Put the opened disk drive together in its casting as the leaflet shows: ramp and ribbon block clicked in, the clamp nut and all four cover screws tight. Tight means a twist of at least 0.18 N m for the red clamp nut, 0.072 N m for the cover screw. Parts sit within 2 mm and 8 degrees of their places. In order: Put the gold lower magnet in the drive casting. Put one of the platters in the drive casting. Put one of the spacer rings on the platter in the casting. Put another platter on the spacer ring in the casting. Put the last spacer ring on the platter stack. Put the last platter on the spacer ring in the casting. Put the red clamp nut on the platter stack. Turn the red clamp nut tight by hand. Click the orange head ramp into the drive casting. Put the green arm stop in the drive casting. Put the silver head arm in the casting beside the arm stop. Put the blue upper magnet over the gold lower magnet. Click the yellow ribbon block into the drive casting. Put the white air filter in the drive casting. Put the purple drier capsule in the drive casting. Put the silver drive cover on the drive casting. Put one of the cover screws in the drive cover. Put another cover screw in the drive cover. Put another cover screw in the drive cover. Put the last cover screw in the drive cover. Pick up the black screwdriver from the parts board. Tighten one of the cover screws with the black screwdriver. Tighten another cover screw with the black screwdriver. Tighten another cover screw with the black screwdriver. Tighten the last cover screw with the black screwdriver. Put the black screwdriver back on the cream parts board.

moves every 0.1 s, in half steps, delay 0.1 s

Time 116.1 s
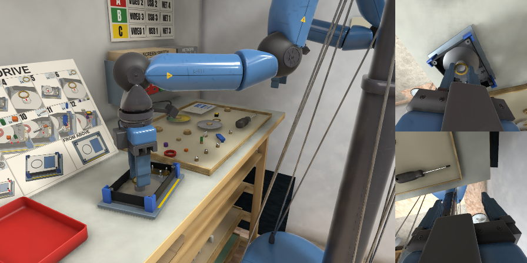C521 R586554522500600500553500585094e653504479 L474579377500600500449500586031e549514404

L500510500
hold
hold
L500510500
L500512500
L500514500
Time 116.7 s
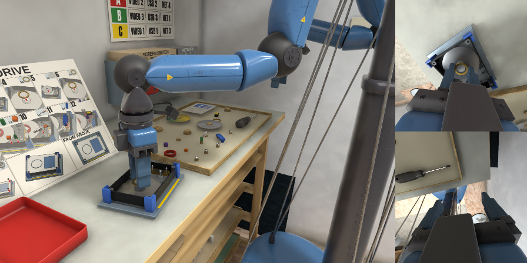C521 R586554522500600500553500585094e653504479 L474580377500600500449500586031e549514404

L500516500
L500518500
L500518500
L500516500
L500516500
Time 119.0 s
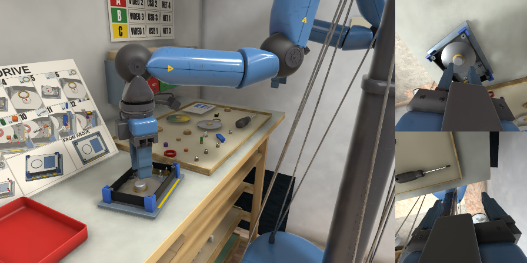C521 R586554522500600500553500584094e653504479 L474574381500600500454500589043e551515405

L513508626499560498500
L516508631502560499511
L516508631502560499500
L515510630502560499510
L513510630502560499500
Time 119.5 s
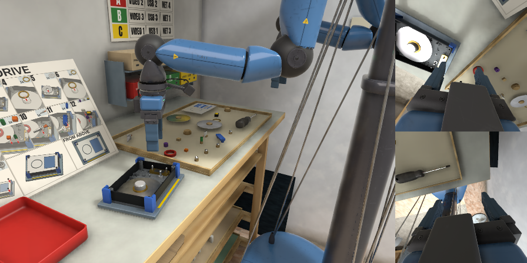C521 R586554522500600500553500585094e653504479 L478572414500600499505501600071e557515409

L513508630502560499511
L516508631503560501500
L516508631503560501500
L514508632502560499500
L514508632502560499500
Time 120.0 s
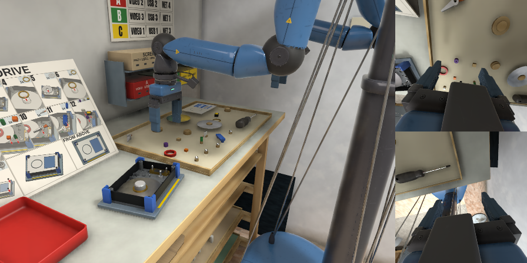C521 R586554522500600500553500585094e653504479 L481572449500600499558501582092e553515414

L514508632502560499500
L513508630502560499500
L513508626502560499500
L514508619502556499500
L511508600503546501500
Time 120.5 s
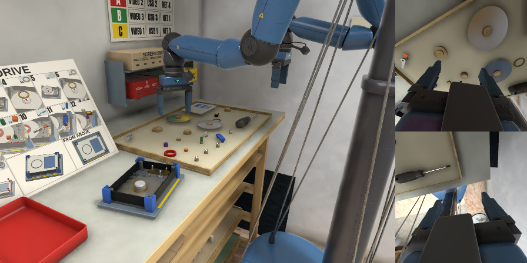C521 R586554522500600500553500585094e653504479 L485572484500600499593500538092e542511429

L507512575503534501500
L506522542500520500500
L503526514
L499520503
L500512500
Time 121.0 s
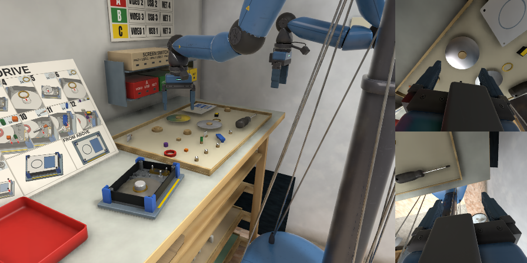C521 R586554522500600500553500585094e653504479 L486575501500600499599500512092e537506440

hold
hold
hold
L499520512500490500500
L497532520503482501500
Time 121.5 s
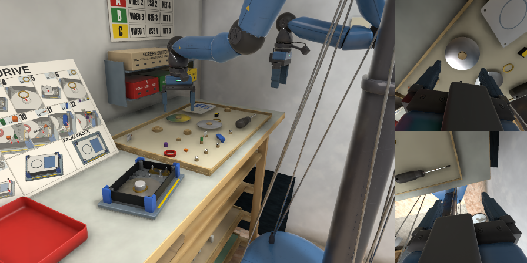C521 R586554522500600500553500584094e652504479 L486576501500600499599500512092e537506440

L496536522503480501500
L497536520500482500500
L499532512500490500500
L500526504
L500522500
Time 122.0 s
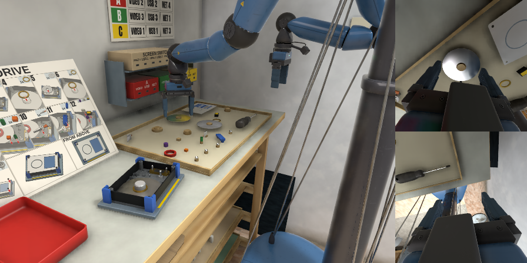C521 R586554522500600500553500584094e653504479 L486583506500600500596500527092e533502446

L500520500500500500500
L500516500
hold
hold
hold
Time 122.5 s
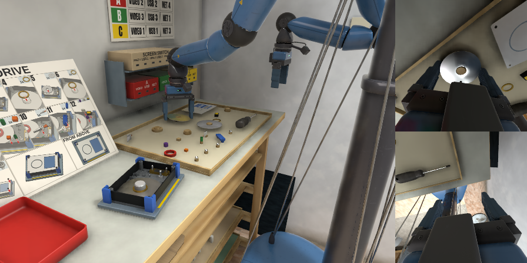C521 R586554522500600500553500585094e653504479 L486586506500600500596500527092e532501447

L502508499500500500486
hold
hold
hold
hold
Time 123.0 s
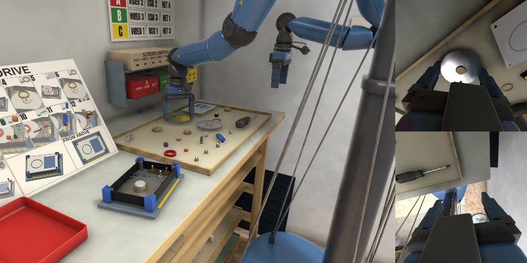C521 R586554522500600500553500584094e653504479 L486586506500600500596500527092e533501447

hold
hold
hold
L500490500
L499472498
L499454489500498500500
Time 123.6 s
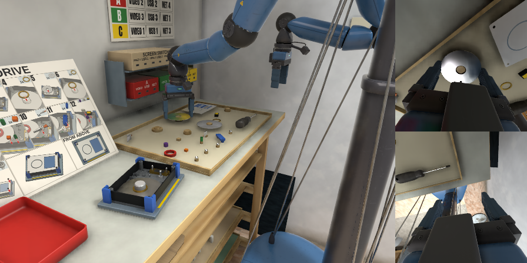C521 R586554522500600500553500585094e653504479 L486583506500600500596500527091e533502446

L498444474500496500500
L494460436500486500500
L490488397499476498500
L486504377499472498500
L485508370498470501500
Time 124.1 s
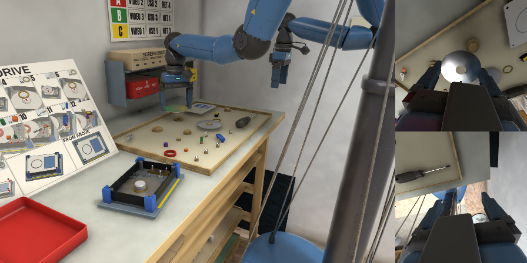C521 R586554522500600500553500585094e652504479 L484572490500600501592500539091e539509434

L486510368498470501500
L486510368497470499500
L487508370497470499500
L485508370498470501500
L485510370500470500500
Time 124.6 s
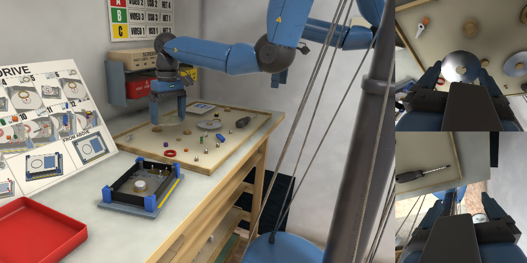C521 R586554522500600500553500584094e652504479 L481572454500600501578500563091e550514416

L486510368500472500500
L486510368498472501500
L486510368497470499500
L486508368497470499500
L485508370498470501500
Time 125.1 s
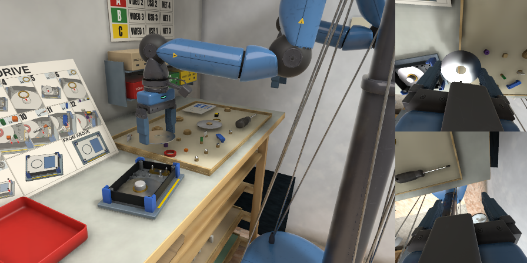C521 R586554522500600500553500584094e652504479 L477572419500600501558499582091e556515410

L485510370498470501500
L486510372497472499500
L488508385497474499500
L488508403498478501500
L491512430498484501500
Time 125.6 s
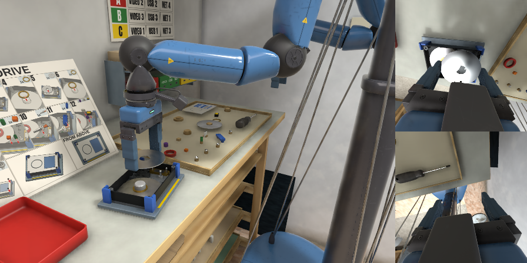C521 R586554522500600500553500584094e652504479 L474572386500600501535499594091e552515406

L495516455497490499500
L499522476497494499500
L499526489
L500526496
L501524497
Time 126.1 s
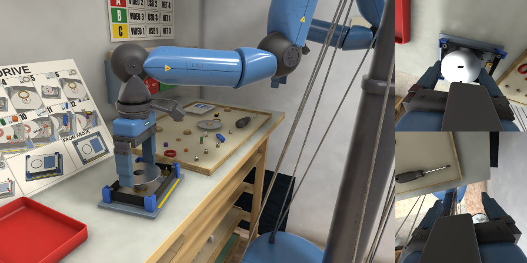C521 R586554522500600500553500585094e652504479 L473575377500600500529500596091e548514404

L500518500
hold
hold
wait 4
L502512499
L502516499
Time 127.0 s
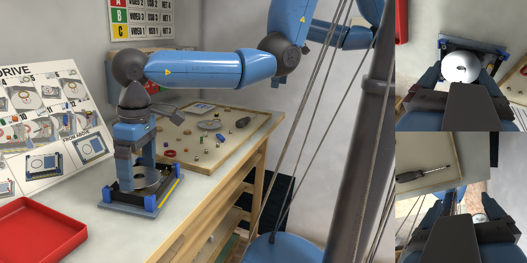C521 R586554522500600500553500585094e653504479 L473577377500600500529500596091e548514403

L500518500
L500516500
hold
hold
L500508500
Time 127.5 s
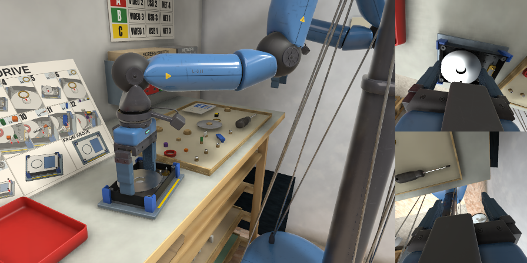C521 R586554522500600500553500585094e653504479 L473579377500600500529500596091e548514403

hold
hold
L500508500
hold
hold
L500508500500500500514
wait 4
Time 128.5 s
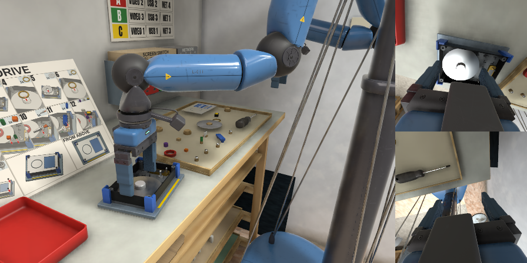C521 R586554522500600500553500585094e653504479 L473580377500600500529500596094e548514403

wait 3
L500492500
L503478505500502500497
L513474529500510500500
L527476560500520500492
L536488592500528500500
